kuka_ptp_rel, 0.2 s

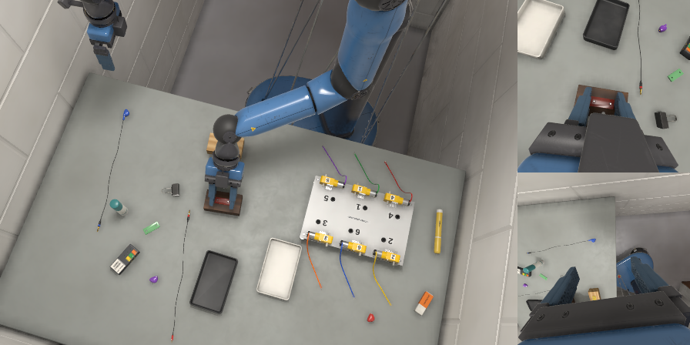R joints -18 29 88 0 -112 -136, 582 -51 267, 8 3 -100, -43 -90 -6, 94. L joints 1 -9 90 -38 -65 74, 426 347 48, 28 56 -78, 90 -44 0, 44. Torso joints 831. Base. Camera 424 673 1322, -9 -28 -96, -96 29 0

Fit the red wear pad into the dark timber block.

L: PTP_REL {A1 0.09, A2 -0.10, A3 0.07, A4 -0.07, A5 0.09, A6 -0.02}
L: GRIP(57.2)
